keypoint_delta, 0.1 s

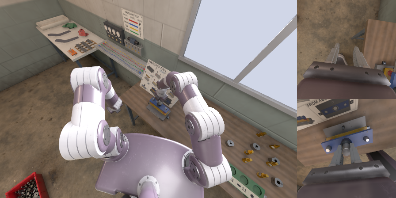R 94 750 458, 1 100 1, 67 0 -74, 24. L -254 710 372, -29 91 30, 72 0 70, 44. Base. Camera 904, 0 84 55, 100 0 0

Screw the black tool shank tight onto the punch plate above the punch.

R501501499523499489474500515 L501500500 B500500500
